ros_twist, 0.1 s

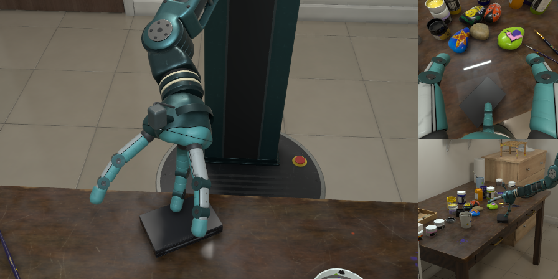R 582 -142 90, 68 -21 -70, -60 -72 -36, 148, tips 0 -84 153, 73 42 153, -70 40 154. Camera 983 -54 606, -72 -3 -69, -5 100 0

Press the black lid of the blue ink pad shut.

twist: {linear: {x: 0.000, y: 0.000, z: 0.000}, angular: {x: 0.00, y: 0.00, z: 0.00}}
gripper: {position: 0.148}
thumb: {thumb_x: 0.000, thumb_y: 0.000, thumb_z: 0.000}
index: {index_x: 0.000, index_y: 0.000, index_z: 0.000}
middle: {middle_x: -0.013, middle_y: 0.014, middle_z: -0.011}
